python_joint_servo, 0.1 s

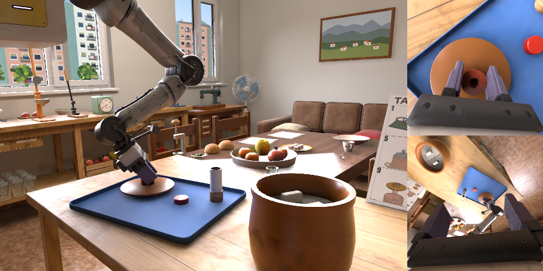R joints 95 11 -74 98 -81 98 -53, 445 60 534, -2 12 -99, -61 -79 -9, 94. L joints 6 58 -95 124 -17 -97 -31, 115 337 47, 35 48 -81, 81 -58 0, 39. Torso joints 552. Camera 843 -169 324, -69 70 -18, 71 70 -3
right.servo_j([1.666, 0.185, -1.298, 1.707, -1.414, 1.719, -0.928])
right.gripper.move(0.094)
left.servo_j([0.112, 1.019, -1.660, 2.168, -0.299, -1.688, -0.539])
left.gripper.move(0.039)
torso.move(0.552)

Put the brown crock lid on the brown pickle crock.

right.servo_j([1.666, 0.184, -1.298, 1.706, -1.414, 1.719, -0.928])
left.servo_j([0.113, 1.033, -1.658, 2.199, -0.300, -1.703, -0.546])
left.gripper.move(0.029)
